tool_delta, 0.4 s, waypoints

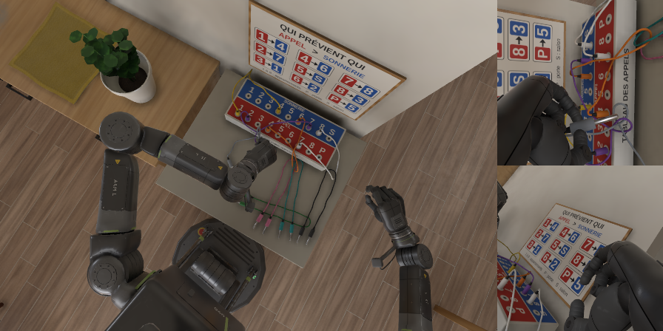R 362 853 54, -35 60 72, -27 -80 54, 10, tips 17 29 106, 18 65 108, 6 43 74, -10 41 66, -21 39 60. L 35 880 193, -19 80 57, -95 0 -32, 1, tips 16 -35 106, 18 -57 108, 6 -46 62, -10 -43 56, -22 -42 51. Base. Camera 1050, 0 99 15, 100 0 0

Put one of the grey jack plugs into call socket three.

R500500500500500500501t500500500i499500500m500500500r500500500l499500500 L438473555493466493499t505475484i506524482m500501499r500500500l500500500 B500500500
